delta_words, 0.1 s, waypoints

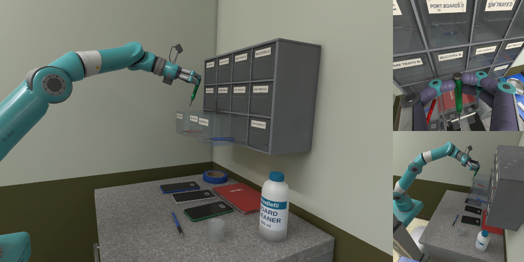R 9 -47 786, 93 33 14, 17 -6 -98, 6, tips 0 -11 108, 10 10 109, -10 10 109. Camera 372, 0 15 99, 100 -2 0

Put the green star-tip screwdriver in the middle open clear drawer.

R right 17 up 6 tipaway 3 cw 1 tipright 4 close 6t500507496i500493496m500493497
